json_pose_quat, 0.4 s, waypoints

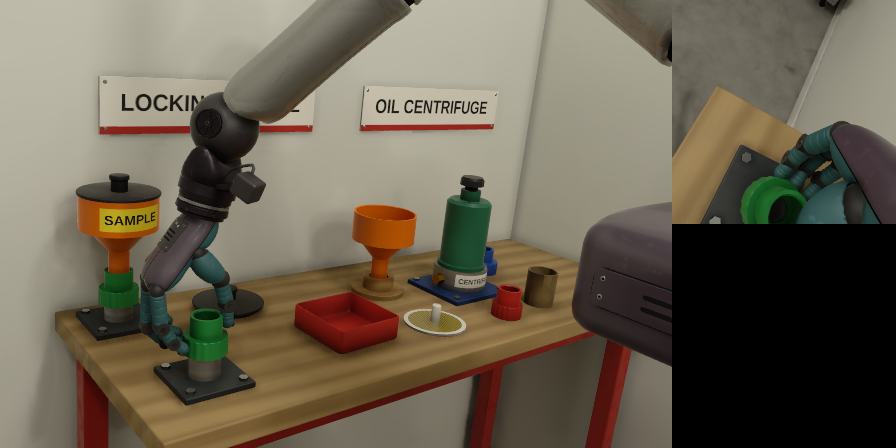R 543 254 67, -6 -39 -92, 12 91 -39, 44, tips 16 17 124, 21 76 125, 4 76 125, -12 71 122, -27 73 109. Base. Camera -125 599 408, 76 -60 -26, -60 -80 9
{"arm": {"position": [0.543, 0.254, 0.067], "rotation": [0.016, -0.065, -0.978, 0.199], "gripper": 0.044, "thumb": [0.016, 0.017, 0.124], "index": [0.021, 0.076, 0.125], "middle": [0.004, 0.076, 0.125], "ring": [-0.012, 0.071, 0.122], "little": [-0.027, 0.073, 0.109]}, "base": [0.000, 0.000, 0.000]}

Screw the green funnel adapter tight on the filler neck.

{"arm": {"position": [0.551, 0.254, 0.066], "rotation": [0.111, -0.551, -0.810, 0.166], "gripper": 0.029, "thumb": [0.015, 0.025, 0.123], "index": [0.021, 0.073, 0.124], "middle": [0.004, 0.073, 0.125]}}
